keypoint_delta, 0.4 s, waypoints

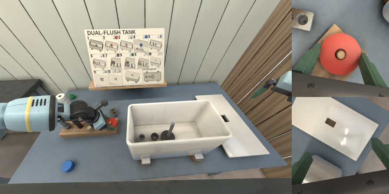R 467 283 233, 24 94 24, 72 0 -69, 110. L -212 548 298, 34 91 23, 57 0 -82, 69. Base. Head -1 47. Camera 614, 0 73 68, 100 0 0

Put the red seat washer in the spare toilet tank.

L502466500495499508507499492 B500500500 E500500
